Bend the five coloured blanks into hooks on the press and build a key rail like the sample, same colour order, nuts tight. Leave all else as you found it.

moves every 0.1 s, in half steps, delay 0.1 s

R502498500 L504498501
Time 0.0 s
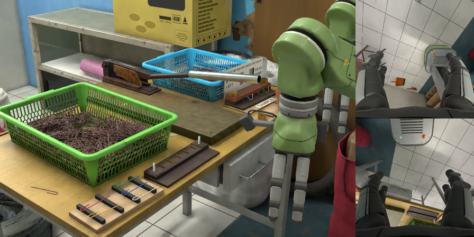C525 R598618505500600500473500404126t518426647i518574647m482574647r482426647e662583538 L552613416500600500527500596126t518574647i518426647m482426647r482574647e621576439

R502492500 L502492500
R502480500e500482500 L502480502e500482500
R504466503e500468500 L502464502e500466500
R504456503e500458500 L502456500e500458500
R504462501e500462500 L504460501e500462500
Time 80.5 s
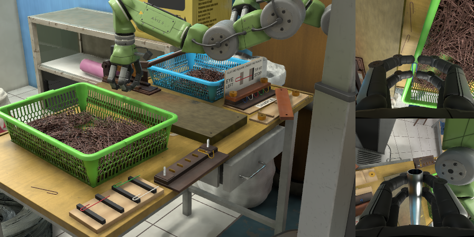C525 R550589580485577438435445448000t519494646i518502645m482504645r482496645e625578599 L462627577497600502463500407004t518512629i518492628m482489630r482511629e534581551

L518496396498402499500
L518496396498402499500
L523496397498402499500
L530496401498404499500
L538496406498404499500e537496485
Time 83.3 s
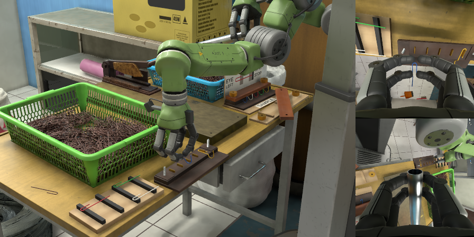C525 R550589580485577438435445448000t519494646i518502645m482504645r482496645e625577599 L502643499502600499557500582004t518512629i518492628m482489630r482511629e563584546

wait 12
L492512505500502500500
L487528511500504500500
L482542515503506499500
L480544514502506501500
L488536509500504500500
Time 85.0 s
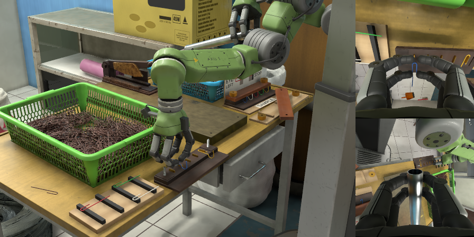C525 R550589580485577438435445448000t519494646i518502645m482504645r482496645e625577599 L499649502503600500559499580004t518512629i518492628m482489630r482511629e562585545

L496524502
L501516498
L501512498
L502508501
hold
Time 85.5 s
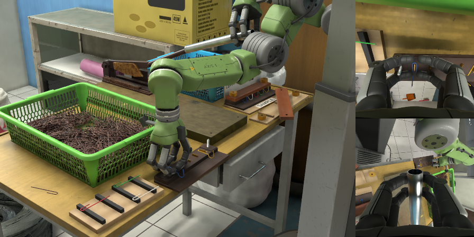C525 R550589580485577438435445448000t519494646i518502645m482504645r482496645e625578599 L498655502503600499560499580004t518512629i518492628m482489630r482511629e561587544

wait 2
L501500498
Li500499501m500503499r500497499
Lt500500501i500497502m500501500r500499500
Lt500501501i500496502m500499501r500502501
Lt500501501i500496502m500498501
Lr500502501
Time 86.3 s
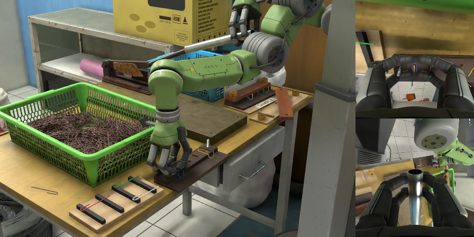C525 R550589580485577438435445448000t519494646i518502645m482504645r482496645e625577599 L498655503503600499560499580007t518513630i518489630m482489630r482511630e561588544

Lm500498501
hold
Li500498501m500498501
hold
L501496498t500503501i500495501m500494501r500503500
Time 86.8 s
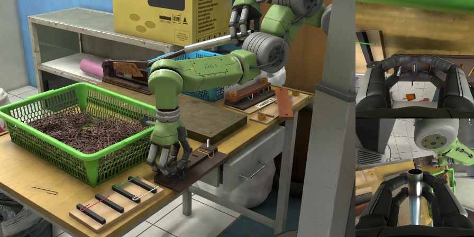C525 R550589580485577438435445448000t519494646i518502645m482504645r482496645e625578599 L498655503503600499560499580009t518513630i518488630m482488630r482513631e561588544

L501482498i500494501
L500464496500498500500t500502500i500495500m500496500
L493442489502486501500i500499500m500500499
L485428475502468504500
L473434456501440505500
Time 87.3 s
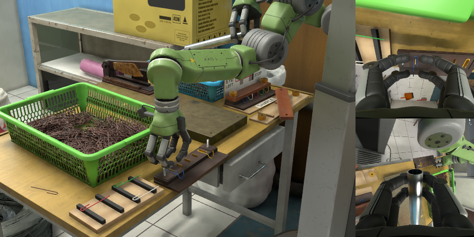C525 R550589580485577438435445448000t519494646i518502645m482504645r482496645e625578599 L497646501502600500555499584017t518516631i518483631m482483631r482516631e560585544

L463448438502416508500i500501500m500501500
L455468424499406509500
L454484418498404508500
L453494415497404510500
L452498417497406510500
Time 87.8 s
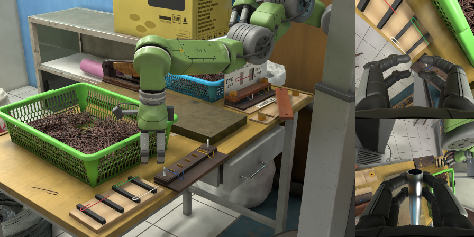C525 R550589580485577438435445448000t519494646i518502645m482504645r482496645e625578599 L486637484496600499482500598016t518516630i518484631m482484630r482516631e549579535

L457500425495416509500
L464502436496428507500
L474502454496446507500
L484500469495466504500
L493500484496484502500
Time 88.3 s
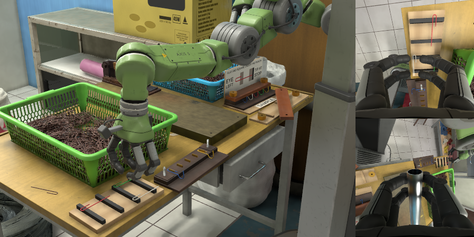C525 R550589580484577438435445448000t519493646i518502645m482504645r482496645e625578599 L477637467493599493427500569016t518516630i518484631m482484630r482516631e538576524

hold
L502500501
L502498501500500500500
hold
hold
L500512500
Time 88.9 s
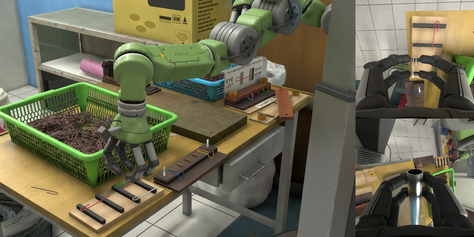C525 R550589580485577438435445448000t519493646i518502645m482504645r482496645e625578599 L476637466493599491424500565016t518516630i518484631m482484630r482516631e538576524

L500528500
L502548501
L502560501
L502558501
L503548499
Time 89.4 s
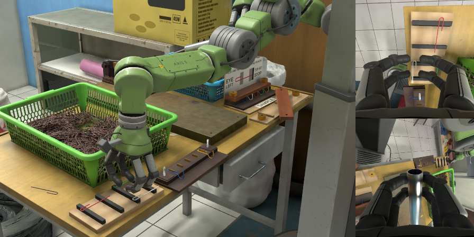C525 R550589580485577438435445448000t519493646i518502645m482504645r482496645e625578599 L476646466493599491424500565016t518516630i518484631m482484630r482516631e537579523

L503534499
L503524499
L500512500
hold
Lr500501501
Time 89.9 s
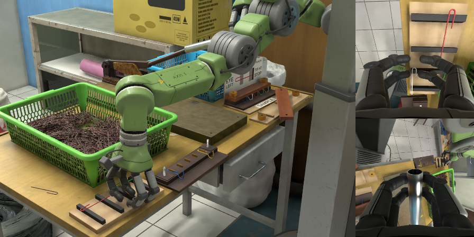C525 R550589580485577438435445448000t519493646i518502645m482504645r482496645e625577599 L476654466493599491424500565016t518516630i518484631m482484630r482515630e537582523

hold
Lt500497500i500503500m500503500r500498501
Lt500495500i500505500m500505500r500496501
Li500506500m500505500
Lt500496500i500506500m500500499r500496501
Lt500497500i500506499m500499499r500496500
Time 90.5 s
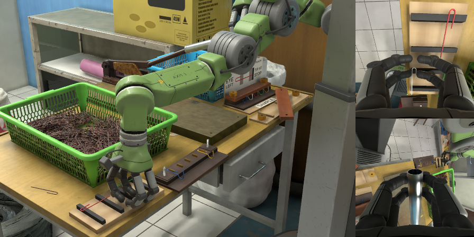C525 R550589580485577438435445448000t519493646i518502645m482504645r482496645e625578599 L476654466493599491424500565006t518511630i518489631m482486631r482511630e537582523

Lt500497500i500506499r500496500
Lt500496500i500505500r500496501
Lt500496500r500496501
Lt500498500i500501500r500499501
Lt500499498i500503497m500504499r500499499
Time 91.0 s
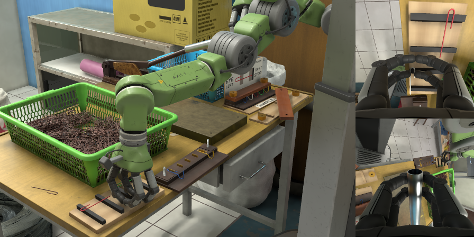C525 R550589580485577438435445448000t519493646i518502645m482504645r482496645e625578599 L476654467493599491424500565000t518507631i518494632m482484631r482506630e537582523

hold
Lt500498498i500505497m500505498r500497498
Lr500497499
L503498499i500504499
L503484499
L500466500
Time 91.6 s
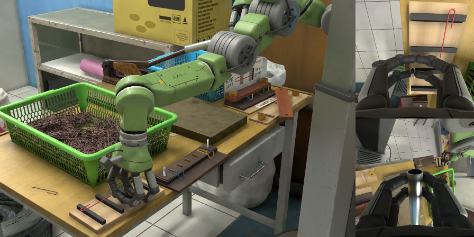C525 R550589580485577438435445448000t519493646i518502645m482504645r482496645e625578599 L476654466493599491424500565000t518507630i518495630m482485630r482507630e537582523

L499436502500506500500
L501418510500516500500t500498499i500503498m500504499
L502416532500546500500
L503426553503578499500
L500438566503596499500t500499499m500504498
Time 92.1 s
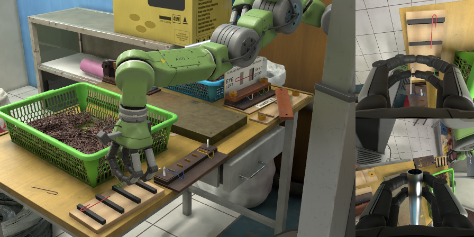C525 R550589580485577438435445448000t519493646i518502645m482504645r482496645e625577599 L476639469491599492435500576000t518508631i518495631m482486631r482507631e539577526

L498450569501600498500
L494464571501600498500
L490474574501600498500
L487484576503600499500i500502498
L482492580503602499500
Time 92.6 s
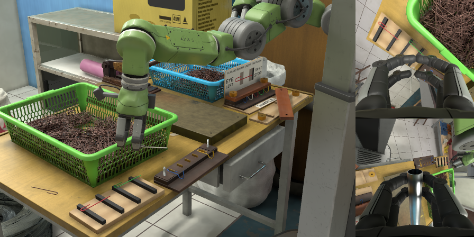C525 R550589580485577438435445448000t519493646i518502645m482504645r482496645e625577599 L475627487489599501515501599000t518508630i518495630m482486631r482508631e543575532

L479498581501602498500
L476500582501600498500
L476500582501598498500
L479502581503598499500
L479500581502598501500
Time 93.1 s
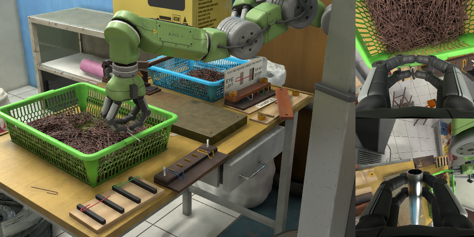C525 R550589580485577438435445448000t519493646i518502645m482504645r482496645e625578599 L469626509495600508586500550000t518508630i518495630m482486631r482508631e542575535

L479500581502600501500
L476500582500598500500
L476500582500598500500
L478500583502598501500
L479498581502598501500
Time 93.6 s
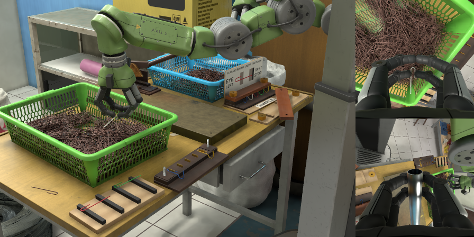C525 R550589580485577438435445448000t519493646i518502645m482504645r482496645e625578599 L463626530504600508594500465000t518508630i518495630m482486631r482508631e536576538

L479498581500598500500
L479500581500598500500
L479500581502598501500
L479498581502598501500
L479498581502598501500
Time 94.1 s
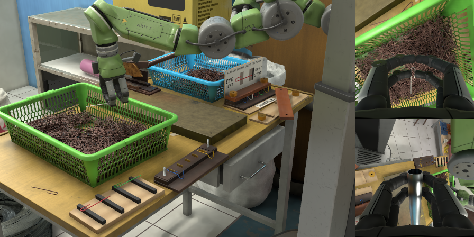C525 R550589580485577438435445448000t519493646i518502645m482504645r482496645e625578599 L458627551509600502532499405000t518508630i518495630m482486631r482508631e528577544

L479498581500598500500
L479498581502598501500
L481498582502600501500
L481500582502598501500
L481500582502598501500
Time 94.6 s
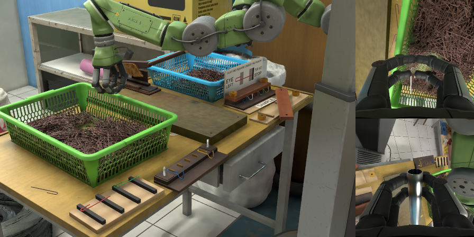C525 R550589580485577438435445448000t519493646i518502645m482504645r482496645e625578599 L452627573508600495447500415000t518508630i518495630m482486631r482508631e519579554

L481498582502598501500
L480498579502598501500
L480498579502598501500
L481498582502600501500
L482500583503600502500
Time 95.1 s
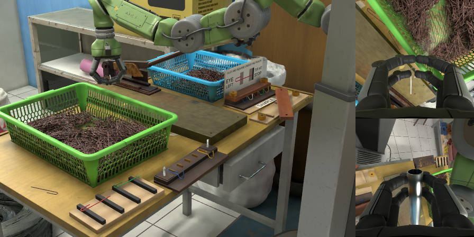C525 R550589580484577438435445448000t519493646i518502645m482504645r482496645e625578599 L446627594502600491401501487000t518508630i518495630m482486631r482508631e512579565

L485508587503596502500
L494530595502580501500
L506554597502556501500
L517568588502530501500i500502499
L520566571
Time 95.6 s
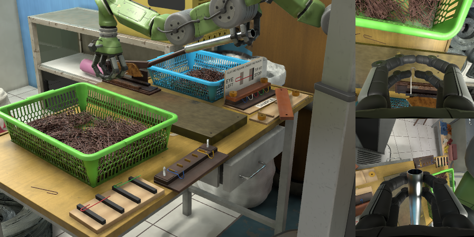C525 R550589580484577438435445448000t519493646i518502645m482504645r482496645e625578599 L443633618496600493419501558000t518508630i518495630m482486631r482508631e508578578

L518550551
L514534532502500501500
L508516514
L505506503
hold
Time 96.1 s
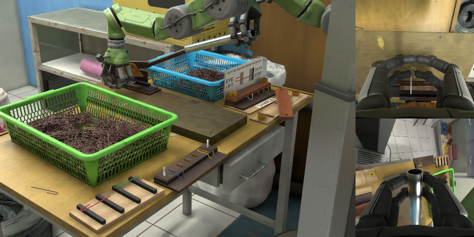C525 R550589580485577438435445448000t519493646i518502645m482504645r482496645e625578599 L446645630496600493422501562000t518508630i518495630m482486631r482508631e508575585

hold
hold
hold
L501496498
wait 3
L509500508
L516502519
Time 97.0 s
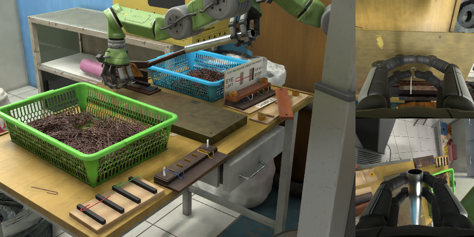C525 R550589580485577438435445448000t519493646i518502645m482504645r482496645e625578599 L446645630495600493422500562000t518508630i518495630m482486631r482508631e508575584

L523504528
L525504529500498500500
L522504522
L514500515
L512500512
